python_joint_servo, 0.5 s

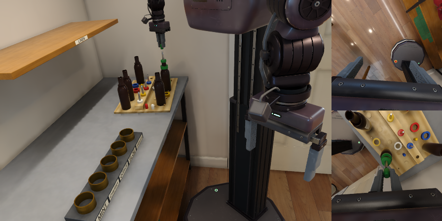R joints 14 136 -121 117 8 17 62, -69 -552 281, 0 0 -100, 15 -99 0, 15. L joints -29 98 14 125 -74 -3 127, 336 364 297, 0 0 -100, 0 -100 0, 110. Torso joints 930. Base. Camera 708 554 637, -49 -72 -49, -79 61 -11
right.servo_j([0.252, 2.371, -2.111, 2.044, 0.140, 0.301, 1.075])
right.gripper.move(0.015)
left.servo_j([-0.507, 1.708, 0.248, 2.178, -1.287, -0.048, 2.222])
left.gripper.move(0.110)
torso.move(0.930)
base.move(0.000, 0.000, 0.000)

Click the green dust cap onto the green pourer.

right.servo_j([0.261, 2.355, -2.112, 2.041, 0.135, 0.285, 1.082])
right.gripper.move(0.000)
left.servo_j([-0.507, 1.709, 0.248, 2.178, -1.286, -0.047, 2.222])
